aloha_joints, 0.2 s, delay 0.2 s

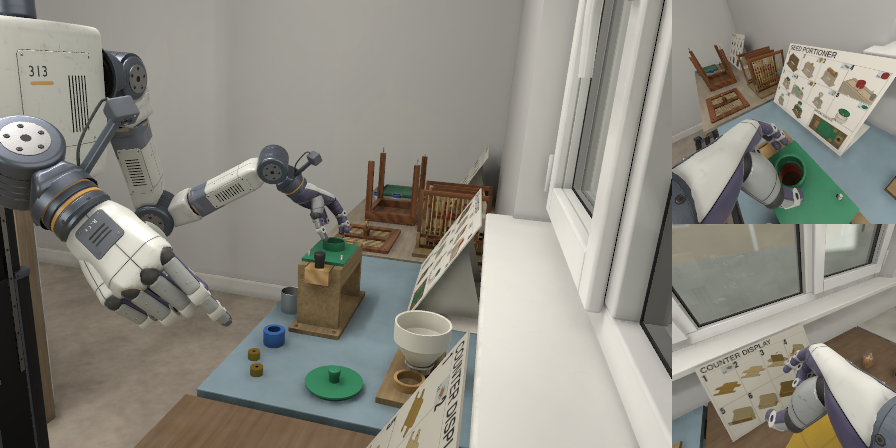R joints 75 79 -87 124 30 -51 128, 567 -312 355, 50 50 -71, 71 -71 0, 40, tips 15 9 124, 15 85 125, 6 44 74, -10 40 66, -22 39 59. L joints -2 18 16 119 -3 -81 72, 494 439 204, 45 -14 -88, -30 -95 0, 67, tips 15 -6 125, 24 -88 126, 7 -88 126, -10 -41 66, -21 -39 59. Torso joints 807. Base. Camera 818 -763 585, -25 93 -28, 96 27 5
[-0.038, 0.316, 0.283, 2.069, -0.057, -1.414, 1.254, 0.70, 0.015, -0.006, 0.125, 0.024, -0.088, 0.126, 0.007, -0.088, 0.126, -0.010, -0.041, 0.066, -0.021, -0.039, 0.059, 1.315, 1.376, -1.510, 2.161, 0.532, -0.891, 2.236, 0.41, 0.015, 0.009, 0.124, 0.015, 0.085, 0.125, 0.006, 0.044, 0.074, -0.010, 0.040, 0.066, -0.022, 0.039, 0.059, 0.807, 0.000, 0.000, 0.000]

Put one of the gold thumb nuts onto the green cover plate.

[0.021, 0.370, 0.195, 2.229, 0.044, -1.627, 1.106, 0.69, 0.015, -0.006, 0.125, 0.024, -0.088, 0.126, 0.007, -0.088, 0.126, -0.010, -0.040, 0.066, -0.021, -0.039, 0.059, 1.315, 1.376, -1.510, 2.162, 0.532, -0.892, 2.236, 0.41, 0.015, 0.009, 0.124, 0.015, 0.085, 0.125, 0.006, 0.043, 0.074, -0.010, 0.040, 0.066, -0.021, 0.039, 0.059, 0.807, 0.000, 0.000, 0.000]
